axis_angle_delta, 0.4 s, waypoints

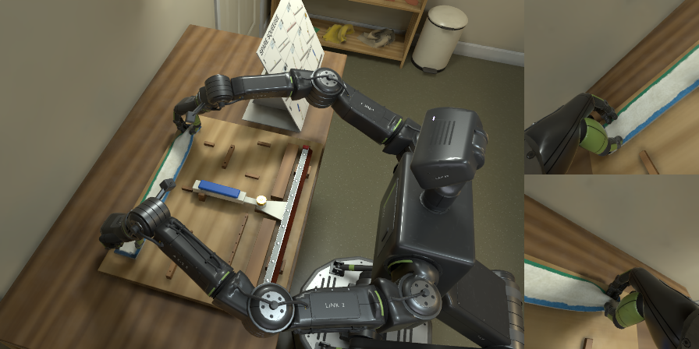R 698 -159 32, 1 1 -100, 97 -26 1, 10, tips 16 38 121, 23 63 124, 6 63 123, -10 40 62, -21 39 56. L 699 232 35, 0 1 -100, -100 9 0, 30, tips 15 -24 125, 24 -69 126, 7 -68 126, -10 -40 66, -22 -39 60. Base. Camera 290 621 945, 13 -59 -79, -96 -27 4

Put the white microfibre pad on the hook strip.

right position: 0.0 -0.1 -0.6; rotation: -0.43 0.85 -0.31 0.4; gripper: 0.1; thumb: 0.0 0.7 -0.2; index: 0.0 -0.6 -0.1; middle: 0.0 -0.5 -0.1; ring: 0.0 0.1 -0.5; little: 0.0 0.0 -0.3
left position: 0.0 0.0 -0.7; rotation: 0.11 0.99 0.01 0.5; gripper: 1.0; thumb: 0.0 -0.4 -0.1; index: 0.0 0.9 0.0; middle: 0.0 0.8 0.0; ring: 0.0 0.0 0.0; little: 0.0 0.0 0.0
base: 0.0 0.0 0.0
